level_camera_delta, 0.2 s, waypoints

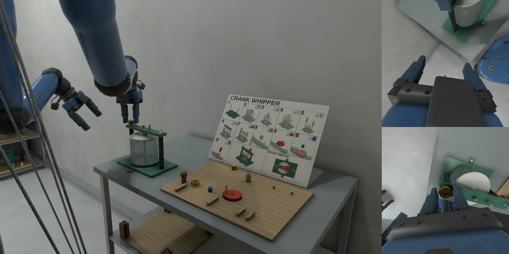R -249 277 1109, 0 100 0, 97 0 -24, 37. L -413 280 1121, 55 81 19, -20 35 -92, 94. Base. Camera 453, 0 27 96, 100 0 0

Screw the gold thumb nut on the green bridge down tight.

R500500499500489500500 L500500500 B500500500
